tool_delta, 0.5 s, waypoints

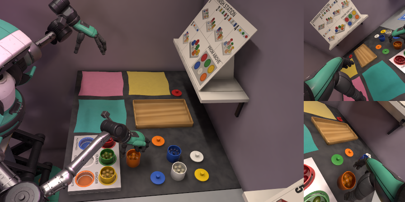R 3 829 671, 0 100 0, 85 0 53, 83, tips 15 -2 124, 24 96 126, 7 96 126, -10 40 66, -21 39 59. L -221 556 983, 0 100 1, -99 0 -13, 96, tips 15 12 123, 21 -106 124, 4 -106 125, -13 -107 122, -28 -104 102. Base. Camera 1694, 6 64 77, 100 -10 0

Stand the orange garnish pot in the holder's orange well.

R503501522500501500499t500502500i500498500m500499500r500500500l500500500 L500500500 B500500500
